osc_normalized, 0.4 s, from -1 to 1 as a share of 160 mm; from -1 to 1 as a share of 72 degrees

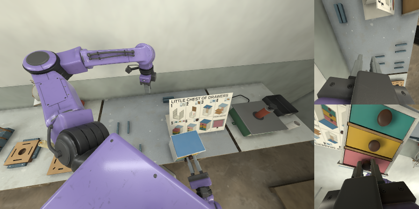R 287 -64 142, 69 72 1, -64 61 -47, 24. L 439 320 326, 1 0 -100, -93 -37 -1, 24. Base. Camera 111 40 771, 48 32 -81, 55 -83 0

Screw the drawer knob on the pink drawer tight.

[0.000, 0.004, -0.002, 0.483, 0.510, 0.004, 0.66, 0.000, 0.000, 0.000, 0.000, 0.000, 0.000, 0.49, 0.000, 0.000, 0.000]
